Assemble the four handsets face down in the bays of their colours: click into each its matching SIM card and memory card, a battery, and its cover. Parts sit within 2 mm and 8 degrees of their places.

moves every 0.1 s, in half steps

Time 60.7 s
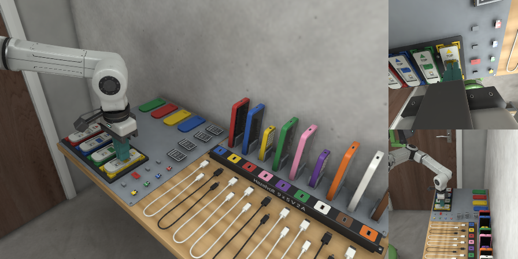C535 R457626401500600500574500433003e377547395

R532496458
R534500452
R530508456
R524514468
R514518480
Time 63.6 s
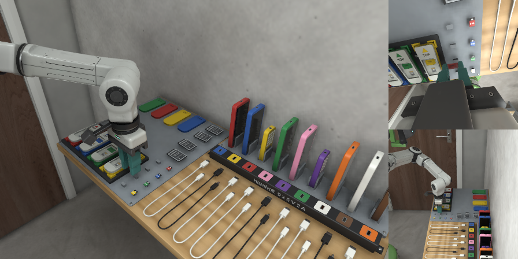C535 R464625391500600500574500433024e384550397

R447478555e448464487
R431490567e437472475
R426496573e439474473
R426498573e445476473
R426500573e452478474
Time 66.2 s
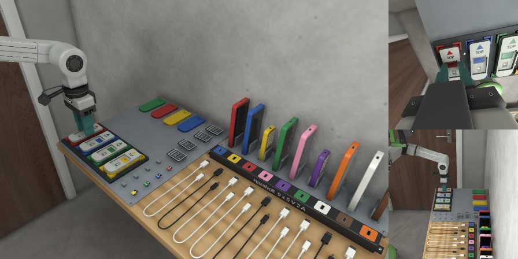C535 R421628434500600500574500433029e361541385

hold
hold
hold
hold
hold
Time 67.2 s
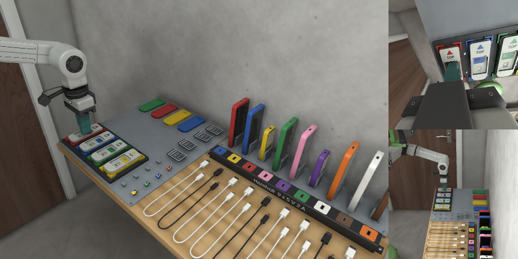C535 R421629434500600500574500433000e361542385

R500516500
R500514500
R500514500
R500510500
R500506500
R500502500
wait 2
R500486500500500500519
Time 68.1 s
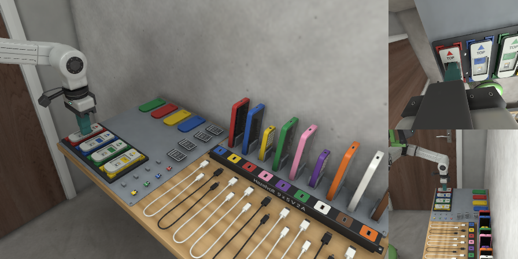C535 R421630434500600500574500433000e361542385

R503470497
R514466483
R529474464
R547484442e501490504
R559492428e508496509
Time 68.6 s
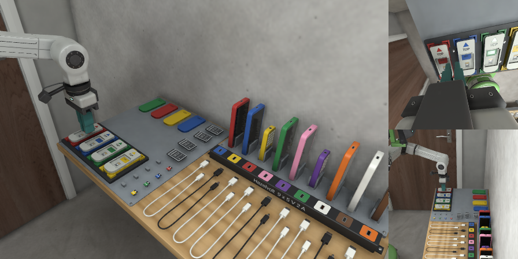C535 R426623427500600500574500433015e360539385

R564498420e514504511
R566500419e520510514
R566500419e525514517
R566500419e531518520
R566500419e539520523
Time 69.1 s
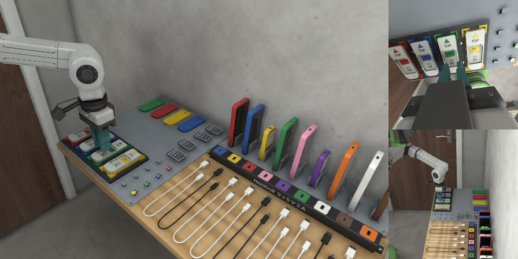C535 R444623406500600500574500433019e366542389

R566500419e546524525
R566500419e552530525
R564500420e559530526
R562500423e562532523
R556504428e563534519
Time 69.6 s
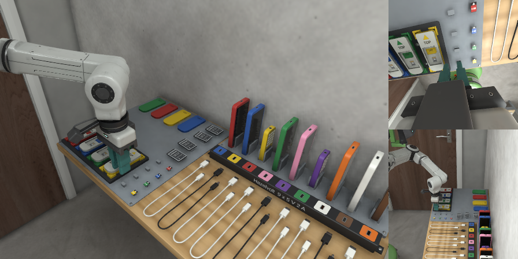C535 R461623385500600500574500433019e380549396

R547512440e556532515
R536522457
R520526475
R509522489
R503512497
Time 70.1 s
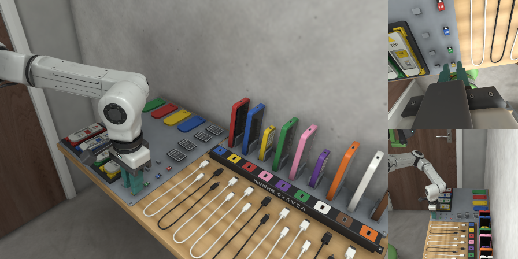C535 R468628375500600500574500433019e390556398

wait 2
R500500500
hold
R500504500
R500512500
R500516500
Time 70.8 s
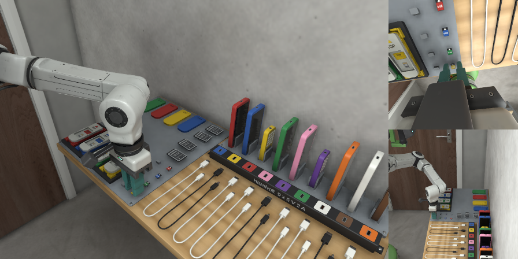C535 R469630375500600500574500433019e390557397

R500514500
R500508500
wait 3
R500498500500500500489
hold
hold
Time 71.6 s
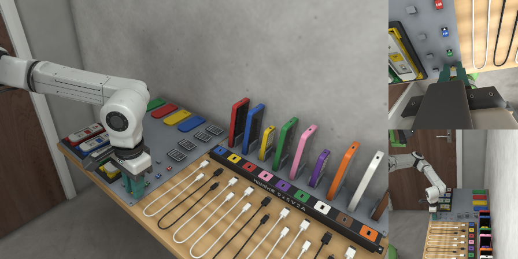C535 R469632375500600500574500433019e390558397

R500500500
hold
hold
R500494500
R500482500500500500497
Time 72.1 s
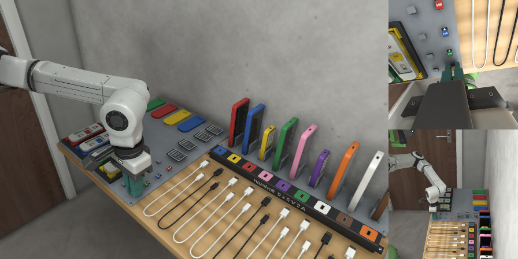C535 R469631375500600500574500433010e390558397

R496472507
R489466517
R476470535
R461482558
R454492570e446464488
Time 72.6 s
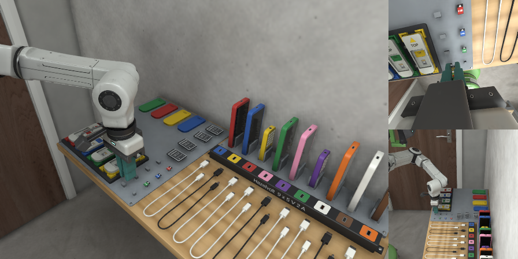C535 R464625383500600500574500433010e384552397

R454498570e452466488
R460502562
R467508549
R477510537
R484514521
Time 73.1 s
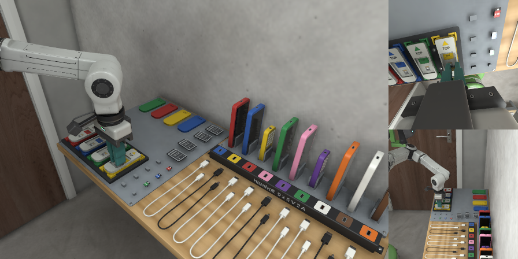C535 R454626398500600499574500433010e374547394

R493512510
hold
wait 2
R500502500
R500506500
R500508500
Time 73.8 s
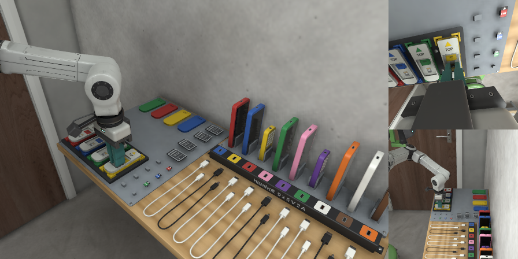C535 R453628399500600500574500433010e374548393

R500510500
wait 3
R500500500500500500503
hold
R500496500
R500490500
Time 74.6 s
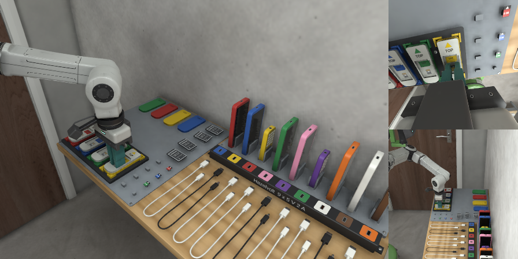C535 R453629399500600500574500433010e374548393

R500488500
hold
hold
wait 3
R499498499500500500487
hold
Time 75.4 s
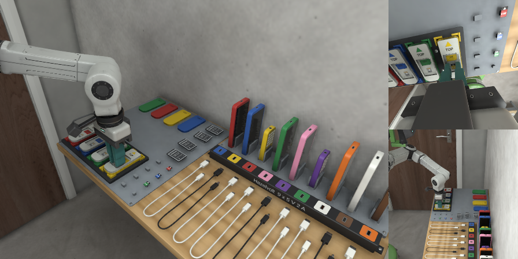C535 R453628399500600500574500433013e374548393

R500500500
hold
hold
hold
R501502499
R501506499
